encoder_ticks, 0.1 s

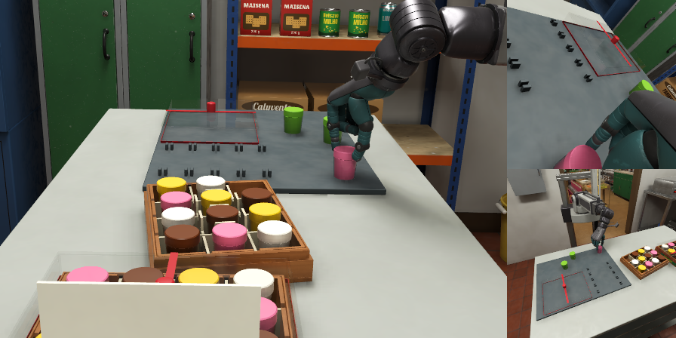R joints -13 92 36 -34 -76 67, 634 43 940, 0 0 -100, 64 -77 0, 18, tips 15 19 122, 15 69 123, 7 36 86, -9 31 77, -18 32 69. Torso joints 621. Base. Camera 669 1034 1240, 11 -94 -33, -99 -12 3
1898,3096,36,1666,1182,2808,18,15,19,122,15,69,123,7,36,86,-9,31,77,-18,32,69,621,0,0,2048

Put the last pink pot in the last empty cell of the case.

1898,3098,37,1666,1181,2808,2,16,39,117,18,51,118,7,34,82,-8,30,73,-17,32,66,621,0,0,2048
